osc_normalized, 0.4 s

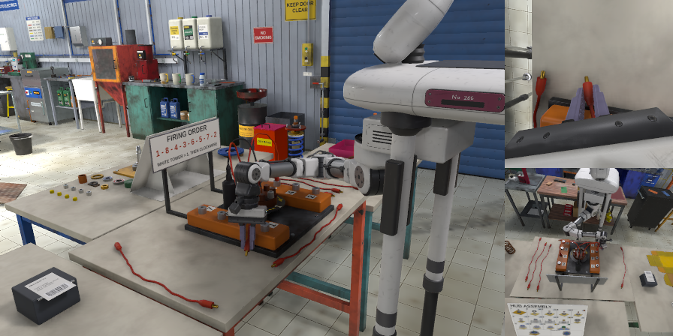R 551 205 45, -9 15 -98, 85 52 0, 16. Base. Camera -256 992 662, 67 -68 -31, -72 -69 -4

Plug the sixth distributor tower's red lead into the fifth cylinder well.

[0.007, 0.015, 0.542, -0.250, -0.123, -0.038, 1.00, 0.000, 0.000, 0.000]
